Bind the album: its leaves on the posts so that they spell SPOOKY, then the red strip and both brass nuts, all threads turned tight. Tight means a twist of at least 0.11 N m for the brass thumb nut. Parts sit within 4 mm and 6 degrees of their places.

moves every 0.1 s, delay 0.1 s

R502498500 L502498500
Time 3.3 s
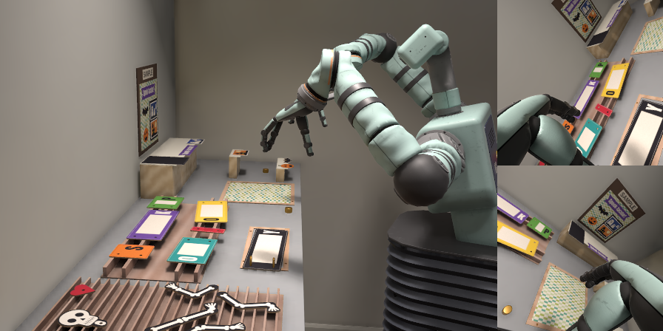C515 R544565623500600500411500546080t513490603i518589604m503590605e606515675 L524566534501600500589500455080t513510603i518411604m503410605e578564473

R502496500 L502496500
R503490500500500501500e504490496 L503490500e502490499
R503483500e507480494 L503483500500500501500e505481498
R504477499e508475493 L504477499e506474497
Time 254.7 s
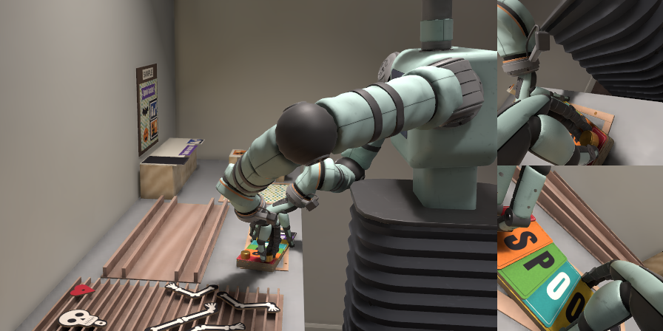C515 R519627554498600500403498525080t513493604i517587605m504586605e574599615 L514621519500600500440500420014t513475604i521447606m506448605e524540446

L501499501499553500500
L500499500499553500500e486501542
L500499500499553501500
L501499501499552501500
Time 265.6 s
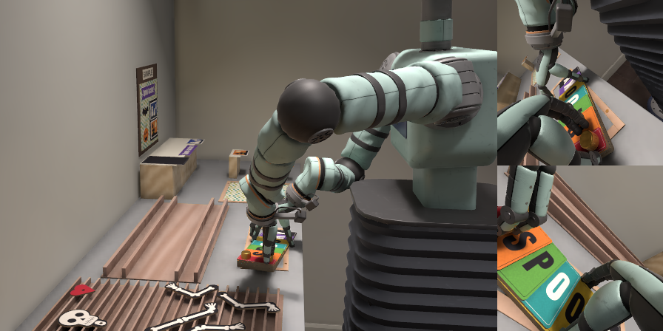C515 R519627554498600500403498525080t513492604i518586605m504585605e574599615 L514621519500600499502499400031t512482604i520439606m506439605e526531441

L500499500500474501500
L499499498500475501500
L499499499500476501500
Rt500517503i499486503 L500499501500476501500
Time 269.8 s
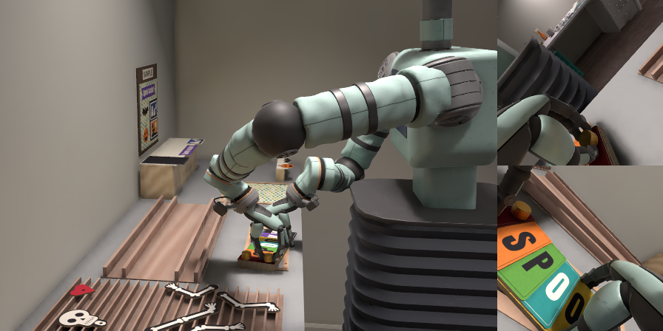C515 R519627554497600500403497525080t513492604i518586605m503585606e574599615 L515622520501600501402501519015t513475604i520447605m505448604e515542469

L501500500500548501500
L501500500500542501500
L501499500499534501500i499504499m500501500
L501499500499524501500
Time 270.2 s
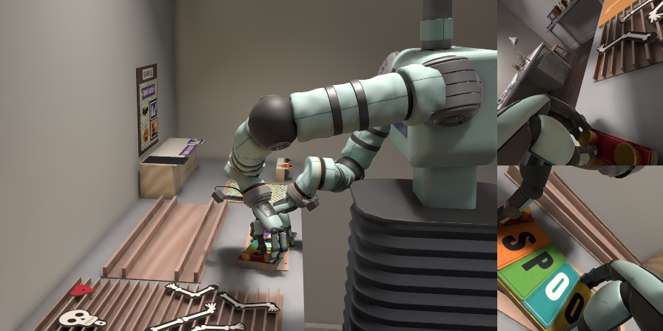C515 R519627554497600500403497525080t513492604i518586605m503585606e574599615 L515622520501600500440500580014t513474604i520446605m505448604e514542480

L501499500500514501500
hold
hold
Lt500498500i500503500
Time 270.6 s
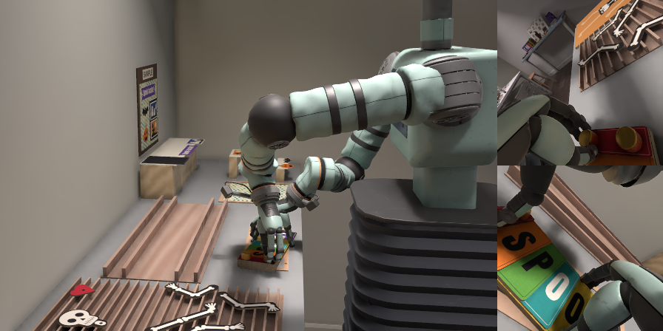C515 R519627554497600500403497525080t513492604i518586605m503585606e574599615 L515622520501600500461501592014t513474604i520446605m505448604e514541481

L501498500501500501500t500499500i500501500
Lt500501500i500499500m500499500
L500499500500498500500t500501500i500498500m500498500
L500499500500492500500t500502500i500498500m500497500
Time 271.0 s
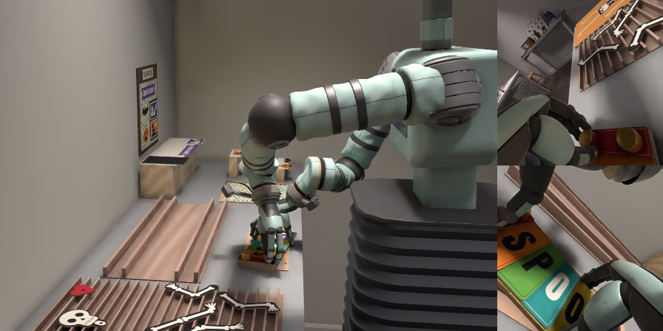C515 R519627554497600500403497525080t513492604i518586605m503585606e574599615 L515621520500600500460500592016t512476604i520445606m505448604e514541481

L501498500500485500500t500503500i500497500m500497500
L500498500500476500500t500505500i500495500m500494500
L500499500500467500500t500505500m500494501
L500499500500457500500
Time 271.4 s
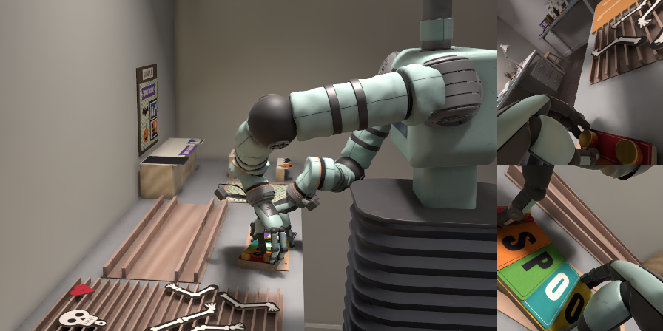C515 R519627554497600500403497525080t513492604i518586605m503585606e574599615 L515621520499600500435500576025t512479604i520441606m505442604e514541480

Rt499517503i499487503m501498500 L500498500500451500500
L500498499501449499500e504500471
L500498499501448499500m500499500
L501499499500448500500
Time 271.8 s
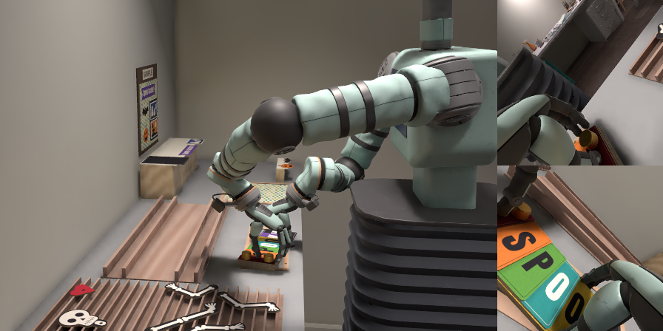C515 R519627554497600500403497525080t513492604i518586605m504585606e574599615 L514621520500600500401500512029t512482604i520440606m505440605e515541470

L501499499500448500500e512499460
L501498500501447500500
L502498500501448500500
L502498500501452500500e514491469
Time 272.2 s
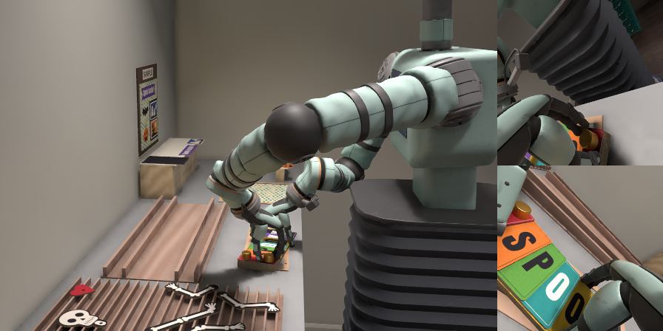C515 R519627554497600500403498525080t513492604i517586605m504585606e574599615 L514621519499600499423499436030t512482604i520440606m505439605e520541453

L502498501501458500500
L502498501501465500500
L502499501501472500500
L501499500500477500500e498482500
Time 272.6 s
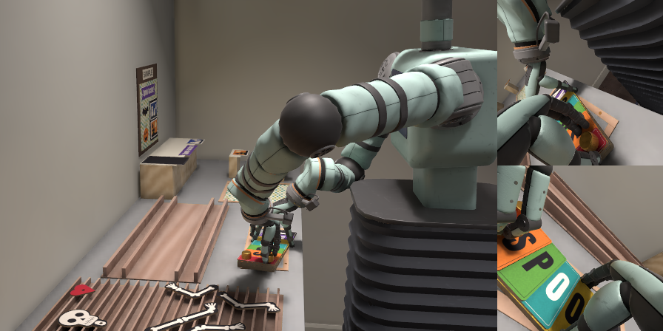C515 R519627554497600500403497525080t513492604i517586605m504585606e574599615 L515621519500600500474500404030t512482604i520440606m505439605e525536442

L500499500500479500500
L501498500500480500500e497486504
L503498501500479499500
L502499501501476499500
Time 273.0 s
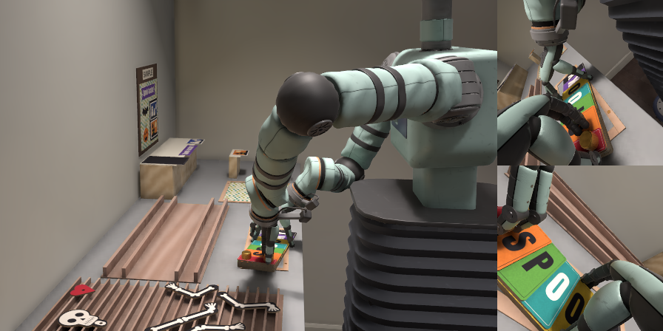C515 R519627554498600500403498525080t513492604i517586605m504585606e574599615 L515621519500600500505500400030t512482604i520440606m505439605e524528443

L499499499501475501500
L498499498500475501500
L499499500500475501500
L501498502500476500500
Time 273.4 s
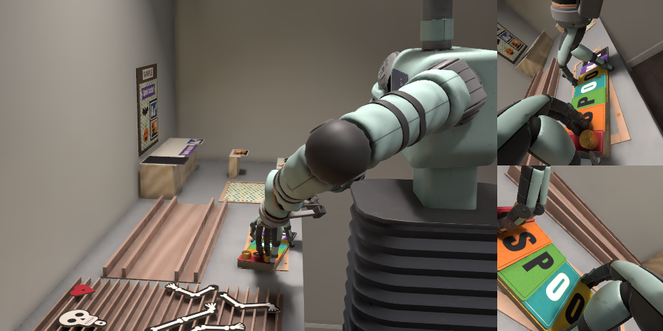C515 R519627554497600500403497525080t512492604i517586605m504585606e574599615 L514621519500600500546500411030t512482604i520440606m505439605e536547432

L501498502500473500500
L501499501500471500500e510527502
L502500501500475501500
L502500501500482501500
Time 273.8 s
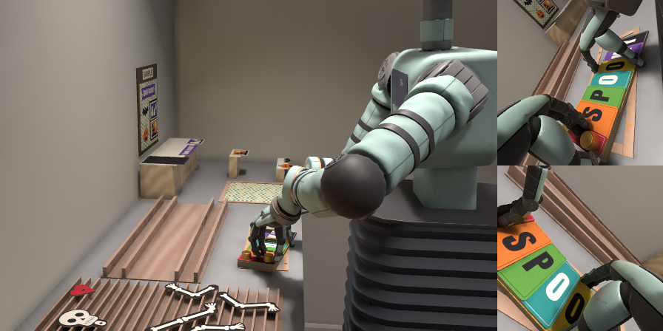C515 R519627554497600500403497525080t512492604i517586605m504585606e574599615 L515621519500600500575500433030t512482604i520440606m505439605e540556432

L501499501500490500500
hold
hold
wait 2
L502499501t500496501i500506500m500505500
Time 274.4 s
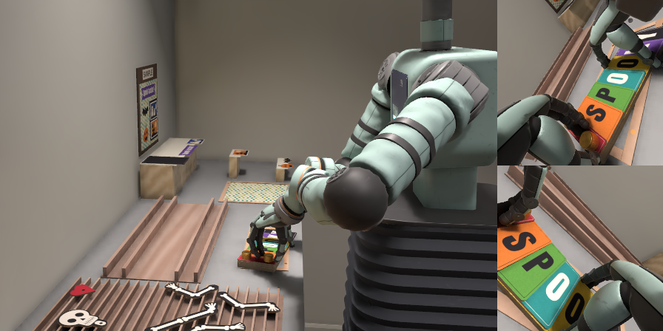C515 R519627554497600500403498525080t512492604i517586605m504585606e574599615 L515621519500600500583500444030t512482604i520440606m505439605e541561433

L503500501
Lt500495500i500506500m500505500
L501499500500501500500t500494500i500504500m500505500
L500498500500507500500t501497499i499503499m500501499
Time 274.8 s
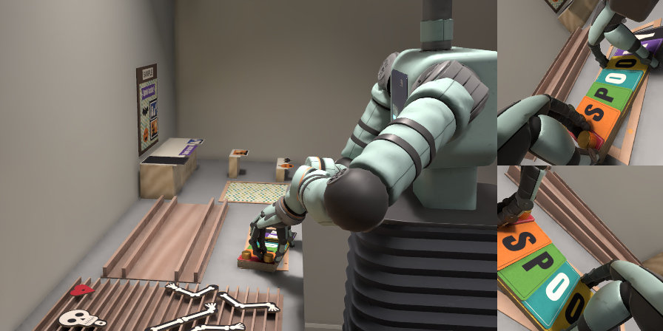C515 R519627554497600500403498525080t512492604i517586605m504585606e574599615 L515622519500600500582500443021t512478605i520445606m505443605e542561433

L500498500499514500500t501495499i499503499m500502499
L500498501500521500500t500497499m500501499
L500498501500526500500t500496499i500504499m500503500
L500498500500527500500e486471501
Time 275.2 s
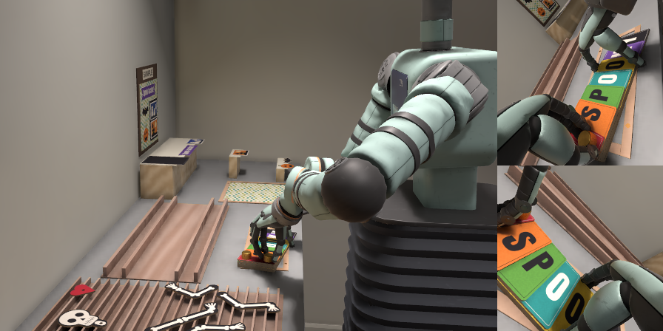C515 R519627554497600500403498525080t512492604i517586605m504585606e574599615 L515622519500600500569500428016t513474604i520447605m505445605e540556432

Rt500518503i501487503m499498500 L500498500500525500500t500496499
L500498501500523500500
L500498501500522500500t499496499
L501498501500522499500
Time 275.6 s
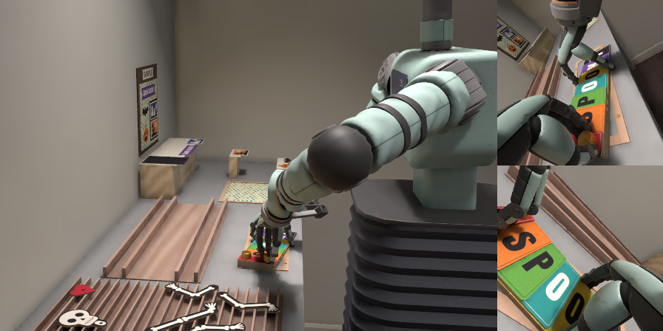C515 R519627554497600500403497525080t513492604i518586605m503585606e574599615 L515622519500600500533500406014t514474604i521448605m505447605e532541434

L503499502500523499500
L502498501500520500500
L499498500499516500500e480468531
L498499501499514500500
